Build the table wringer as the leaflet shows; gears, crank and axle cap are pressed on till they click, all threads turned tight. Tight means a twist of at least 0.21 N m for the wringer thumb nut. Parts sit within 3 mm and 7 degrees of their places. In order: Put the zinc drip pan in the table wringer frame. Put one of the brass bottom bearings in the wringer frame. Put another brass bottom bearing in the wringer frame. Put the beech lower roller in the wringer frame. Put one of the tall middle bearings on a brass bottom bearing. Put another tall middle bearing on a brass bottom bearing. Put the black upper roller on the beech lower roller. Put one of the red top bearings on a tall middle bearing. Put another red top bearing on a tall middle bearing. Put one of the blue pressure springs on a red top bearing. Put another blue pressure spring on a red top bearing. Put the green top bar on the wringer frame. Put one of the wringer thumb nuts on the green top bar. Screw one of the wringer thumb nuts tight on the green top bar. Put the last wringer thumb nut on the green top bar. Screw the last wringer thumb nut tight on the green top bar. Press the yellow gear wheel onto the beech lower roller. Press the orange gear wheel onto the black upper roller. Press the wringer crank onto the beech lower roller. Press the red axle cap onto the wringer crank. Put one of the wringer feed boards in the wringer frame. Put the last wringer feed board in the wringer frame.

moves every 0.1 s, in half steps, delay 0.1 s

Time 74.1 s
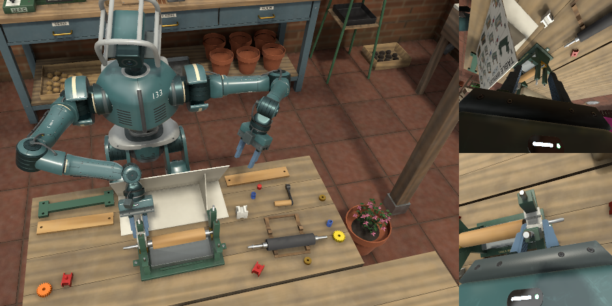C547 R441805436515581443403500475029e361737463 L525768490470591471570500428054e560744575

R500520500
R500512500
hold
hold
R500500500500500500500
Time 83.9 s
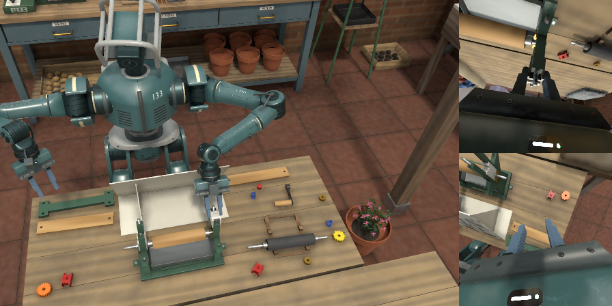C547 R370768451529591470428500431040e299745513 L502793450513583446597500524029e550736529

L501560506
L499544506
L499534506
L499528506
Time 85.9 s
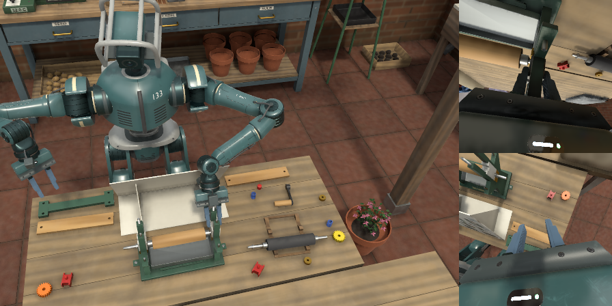C547 R370768451529591470428500431040e299745513 L502807450514583446597500524029e550743527

hold
L500500500
hold
L502494502502500500500
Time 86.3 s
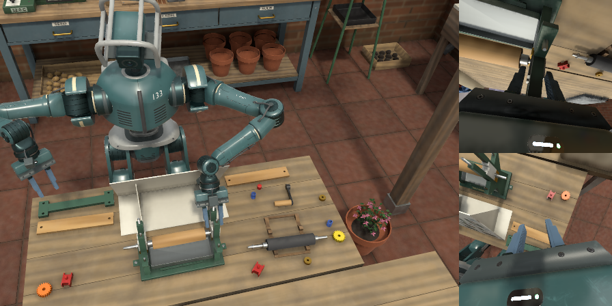C547 R370768451529591470428500431040e299745513 L502807450514583446597500524040e550743527

L500478504506500501500
L500456502
L500434500
L500422500
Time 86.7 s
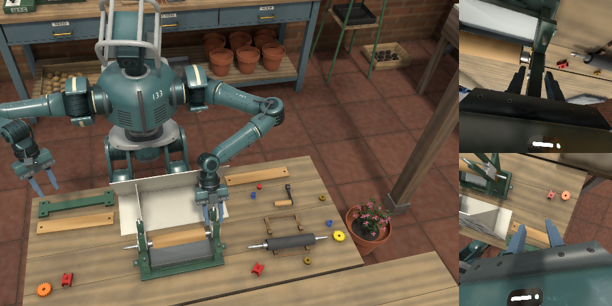C547 R370768451529591470428500431040e299745513 L502804451513584448597499524040e550740528

L500416500e501462512
L504418500502498502500e499460512
L516422500502492504500
L538446502505478507528
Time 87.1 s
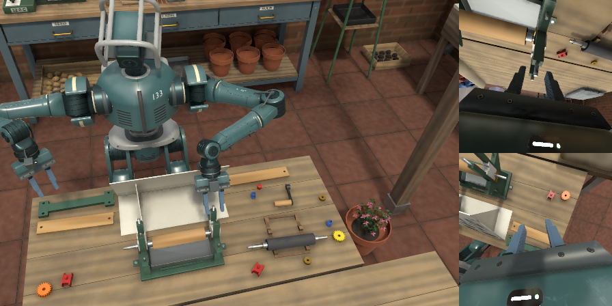C547 R370768451529591470428500431040e299745513 L502786451513585448597500524040e550733530

L572496505509460513500
L598540505512446519500
L612566507514440521500
L612572507514438521500e512526517
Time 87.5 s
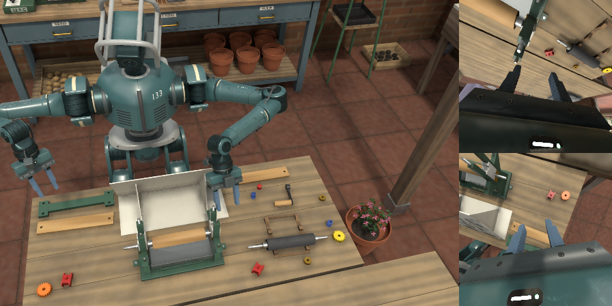C547 R370768451529591470428500431040e299745513 L515783452517589457587507549062e552733534

L612574507514438519500
L610572506512438519500
L610574508514436521500
L610572506514436521500
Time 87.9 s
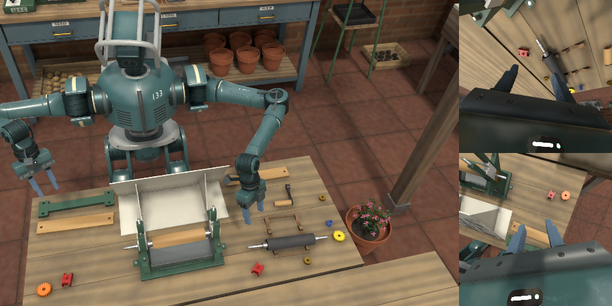C547 R370768451529591470428500431040e299745513 L539798453518595475556511582068e554739537

L608572506514438521500
L604568506512440519500
L598564505512444517500
L584554502511450515500
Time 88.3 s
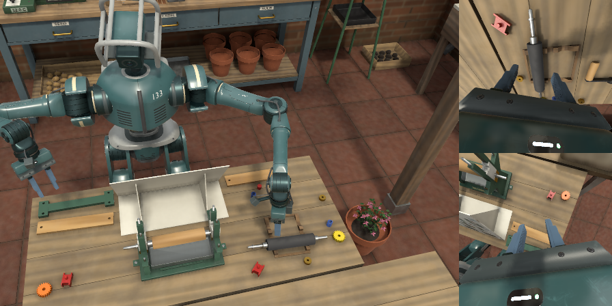C547 R370768451529591470428500431040e299745513 L562813454509599492511507599068e553747533

L562542502507464511500
L540524500503478506500
L518510500502490502500
hold
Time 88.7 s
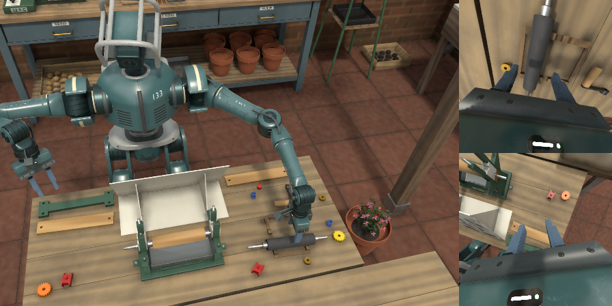C547 R370768451529591470428500431040e299745513 L576822455501600499483501599068e548753524

L500500500
hold
L498506500
L494524497
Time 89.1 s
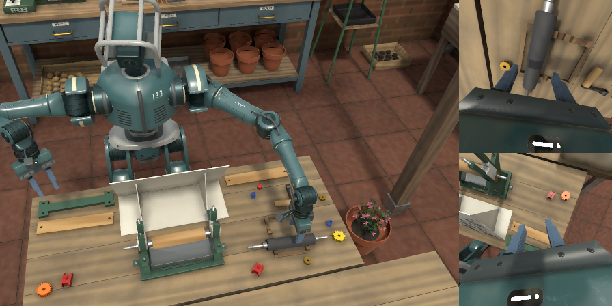C547 R370768451529591470428500431040e299745513 L576823455501600500482501598068e547754523

L488544497
L486556497
L488556497498500500500
L492546497
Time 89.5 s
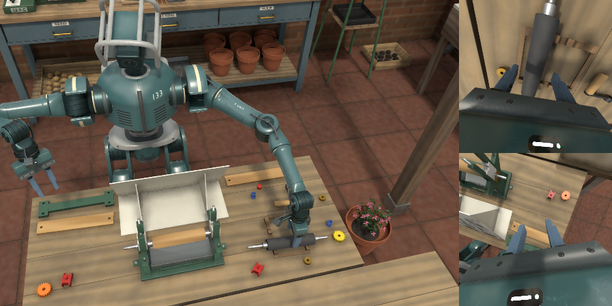C547 R370768451529591470428500431040e299745513 L574831454501600500482501598068e546757522

L496536498
L498528498
L500524500
L500512500
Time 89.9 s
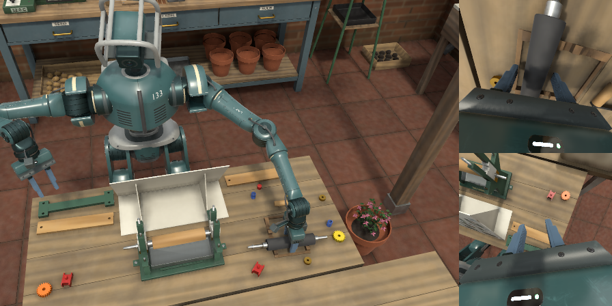C547 R370768451529591470428500431040e299745513 L573839454501600499482501598068e544762521

hold
hold
L500500500500500500460
L500500500500500500460
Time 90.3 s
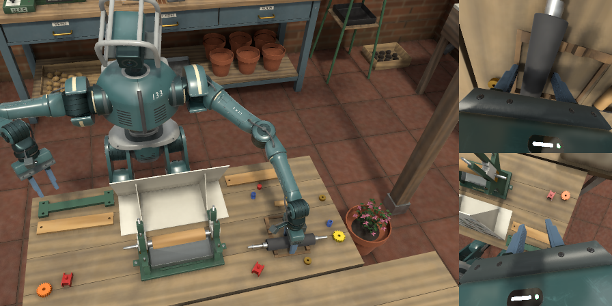C547 R370768451529591470428500431040e299745513 L573841454501600499482502598068e544763520

L500500500500500500460
L500500500500500500460
L500500500500500500460
L500500500500500500490
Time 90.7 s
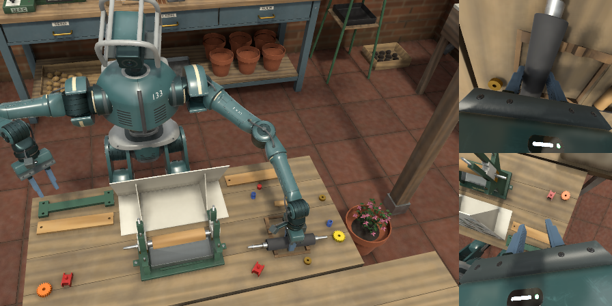C547 R370768451529591470428500431040e299745513 L573841454501600499482502598044e544763520

L500500500500500500490
L500500500500500500490
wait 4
L500478500
L500456500
L500430498
L498414500
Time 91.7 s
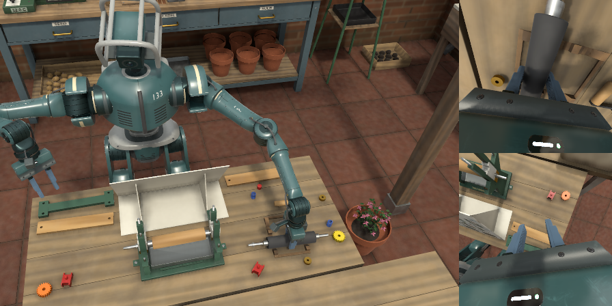C547 R370768451529591470428500431040e299745513 L573835454501600499482501598043e545761522

Re500502500 L496408498e513450511
L494412495e509450507
L479418488
L462422478
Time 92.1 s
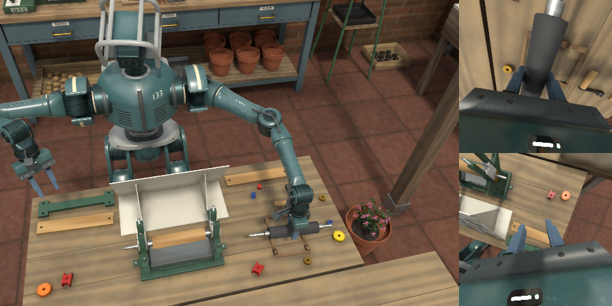C547 R370768451529591470428500431040e299745513 L572818453501600499482502598043e548751524

L437426462
L416430450500498500500
L405432445
L405434445
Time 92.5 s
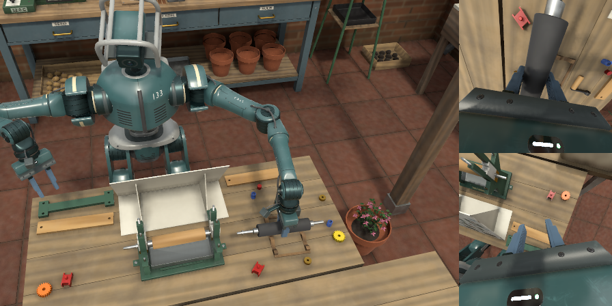C547 R370768451529591470428500431040e299745513 L558803445501600499481501598043e546744521

L405434443500498500500
L405436445
L398440452500498500500
L393444462
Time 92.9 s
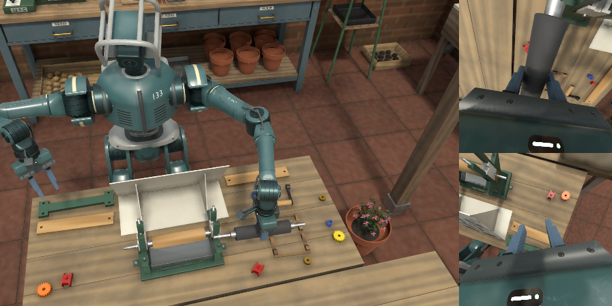C547 R370768451529591470428500431040e299745513 L538791434501600499480501598043e536738511

L386454477500498500500
L380462491
L377476506500498500500
L378484520
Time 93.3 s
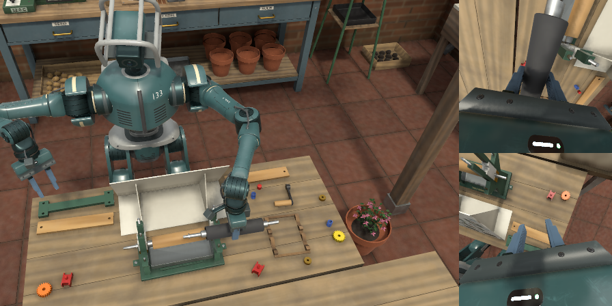C547 R370768451529591470428500431040e299745513 L514782429502600499478501598043e526734504

L379492531500498502500e486480497
L380496535
L380498535502498500500
L384504533
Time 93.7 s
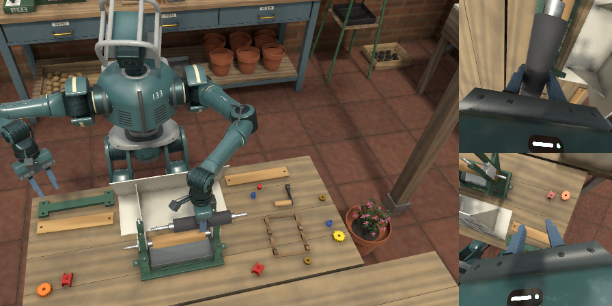C547 R370768451529591470428500431040e299745513 L488782436501600499477501597043e523730503

L409524527
L438548520
L471566509500498502500
L490572503
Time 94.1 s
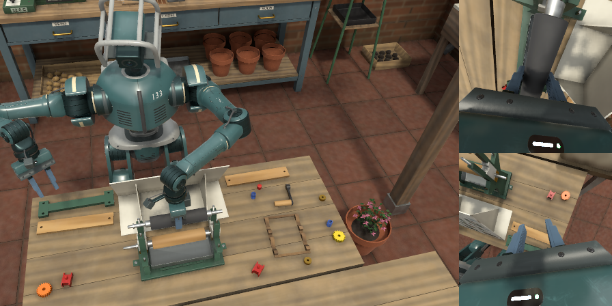C547 R370768451529591470428500431040e299745513 L471789441501600500476501597043e517731499

L500562500
L500544500
L500520500
L500504502
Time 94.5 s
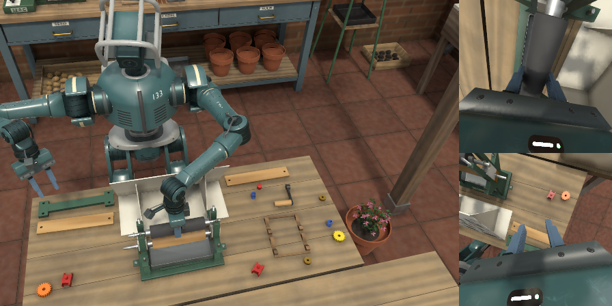C547 R370768451529591470428500431040e299745513 L470801440501600499476501597043e518737498

hold
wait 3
L502498500
L502502500
L502508502
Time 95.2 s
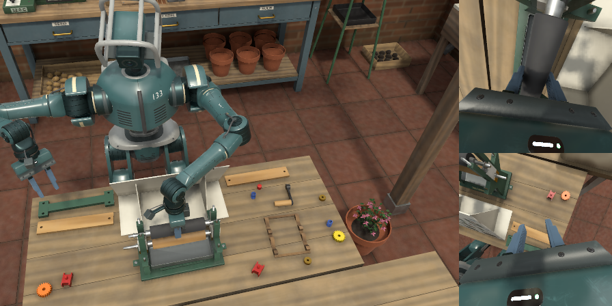C547 R370768451529591470428500431040e299745513 L470802441501600499476501597043e518738498

L500508502
L500508500
L500506500
L500508500
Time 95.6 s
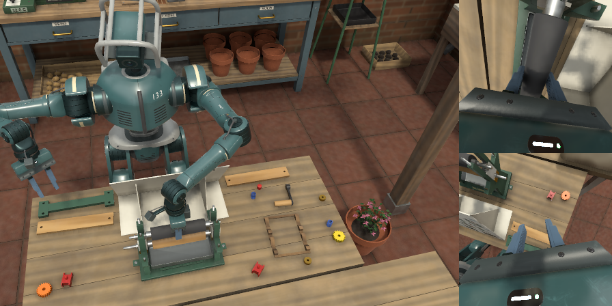C547 R370768451529591470428500431040e299745513 L470804441501600499476501597043e518739498

L500508502
L500508502
L500508502
L500506500
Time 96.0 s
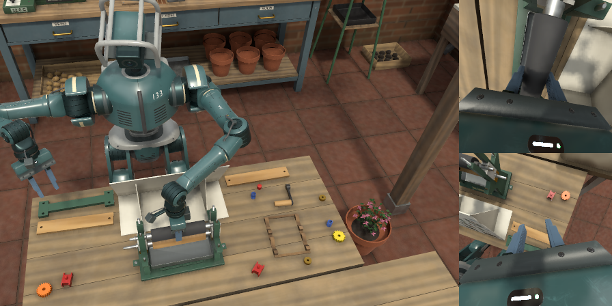C547 R370768451529591470428500431040e299745513 L471807441501600499476501597043e518740498

L500496500
hold
hold
hold
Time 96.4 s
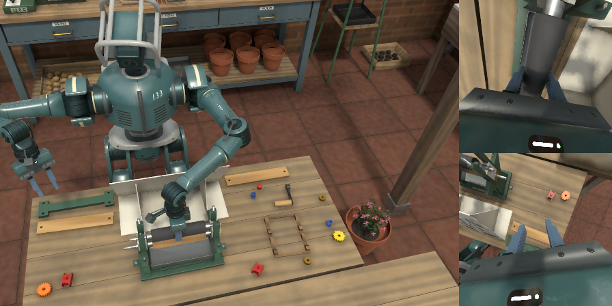C547 R370769451529591470428500431040e299745513 L471807441501600500476501597043e518740498

hold
hold
L500500500500500500511
hold
hold
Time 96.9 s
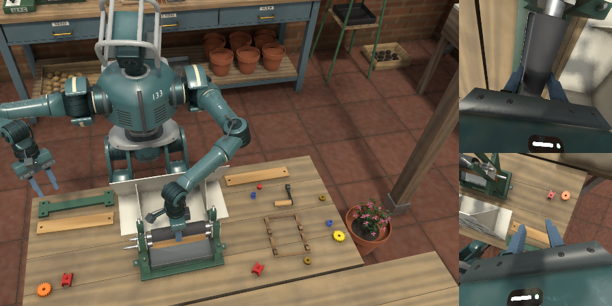C547 R370768451529591470428500431040e299745513 L471807441501600499476501597052e518740498

hold
L500490502
L500468502
L500446500
